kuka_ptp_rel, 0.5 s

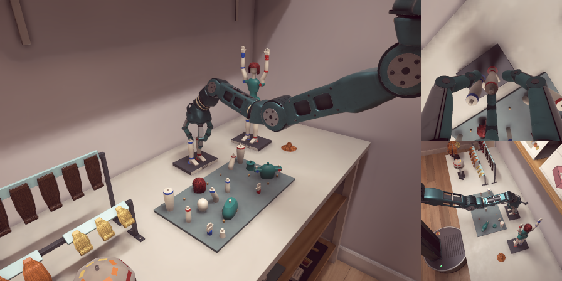R joints 7 54 48 19 -60 146, 729 -49 97, 12 -6 -99, -92 -38 -9, 45, tips 0 -30 153, 26 15 152, -27 16 152. Torso joints 598. Base. Camera -10 674 596, 61 -66 -44, -74 -67 -2

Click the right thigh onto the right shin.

PTP_REL {A1 -0.71, A2 1.53, A3 8.24, A4 1.87, A5 -11.71, A6 -0.89}
GRIP(44.9)
